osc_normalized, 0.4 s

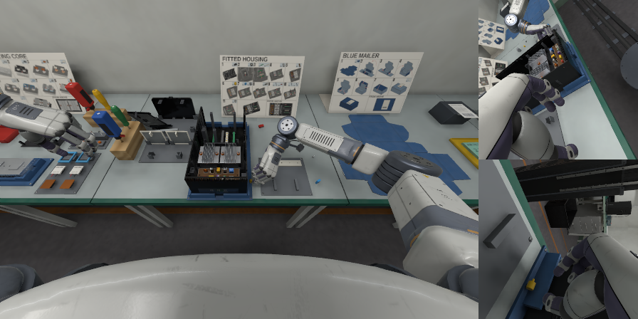R 445 -62 52, 1 64 -77, -100 1 -1, 15, tips 15 26 124, 15 67 126, 6 43 74, -10 40 66, -21 39 60. L 389 430 278, 0 0 -100, -9 100 0, 54, tips 15 -12 124, 24 -81 126, 6 -82 126, -10 -40 66, -21 -39 59. Base. Head 0 54. Camera 123 0 615, 58 0 -81, 0 -100 0

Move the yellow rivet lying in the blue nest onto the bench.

[-0.001, 0.057, -0.170, 0.008, 0.013, 0.008, 0.69, 0.000, 0.000, 0.000, 0.000, 0.000, 0.000, 0.000, 0.000, 0.000, 0.000, 0.000, 0.000, 0.000, 0.000, 0.000, 0.000, 0.000, 0.000, 0.000, 0.000, 0.000, -0.12, 0.000, 0.000, 0.000, 0.000, 0.000, 0.000, 0.000, 0.000, 0.000, 0.000, 0.000, 0.000, 0.000, 0.000, 0.000, 0.000, 0.000, 0.000, 0.000, 0.000]
